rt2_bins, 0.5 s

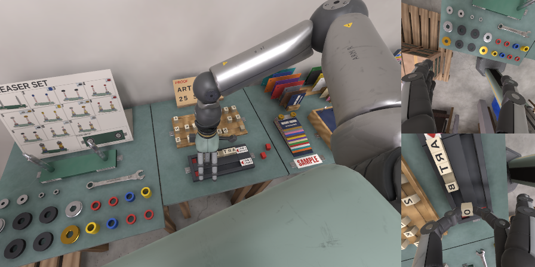R 399 -170 892, -7 2 -100, -93 36 8, 17, tips 0 -20 145, 23 92 138, 0 15 146, -23 90 139. L 347 444 1177, 0 0 -100, 0 -100 0, 126, tips 0 76 145, 23 -74 147, 0 -74 147, -23 -74 147. Base. Head -23 56. Camera 119 -27 1511, 51 -22 -83, -39 -92 0

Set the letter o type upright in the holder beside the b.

0 137 108 126 129 128 166 251 128 128 128 128 123 131 128 128 128 128 123 131 128 128 128 128 128 128 0 128 128 128 128 128 128 128 128 128 128 128 128 128 128 128 128 128
